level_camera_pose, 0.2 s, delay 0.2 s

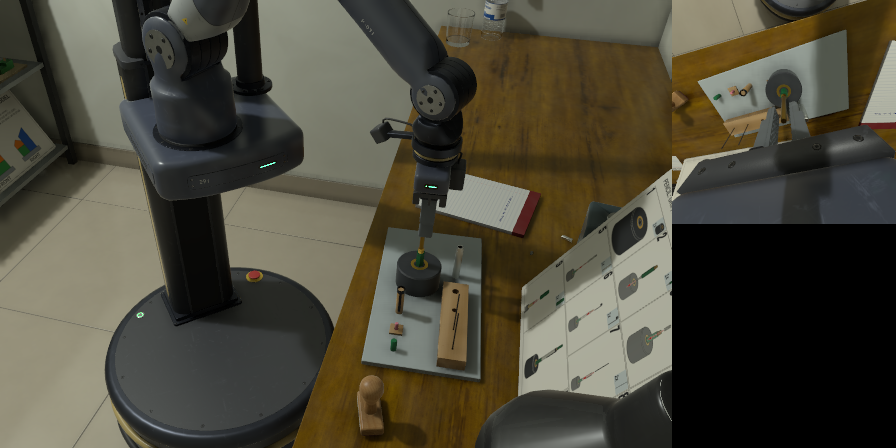R 144 583 753, 0 100 0, 19 0 98, 18. Base. Camera 716, 1 61 79, 100 -1 0
R536646438500600500519500598018 B500500500

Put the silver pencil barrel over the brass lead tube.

R536638439499600500517500599022
